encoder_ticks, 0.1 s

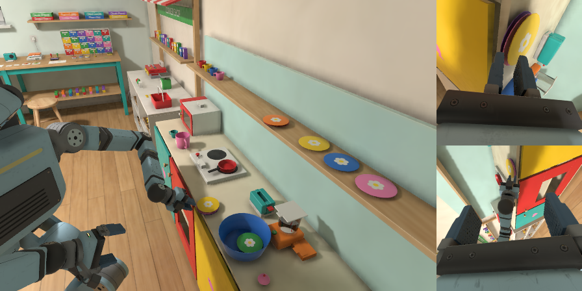R joints 113 18 -127 129 -8 -35 28, 441 58 212, 39 82 -42, -18 -38 -91, 94. L joints 11 63 -38 126 2 -91 4, 477 459 46, 56 55 -61, 44 43 79, 18. Torso joints 120. Camera 932 -342 872, -33 80 -50, 92 38 1
3334,2256,599,3511,1959,1652,2368,94,2175,2765,1619,3486,2073,1012,2093,18,120

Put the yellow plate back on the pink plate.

3334,2256,598,3511,1959,1651,2368,94,2187,2773,1634,3526,2095,972,2081,18,120
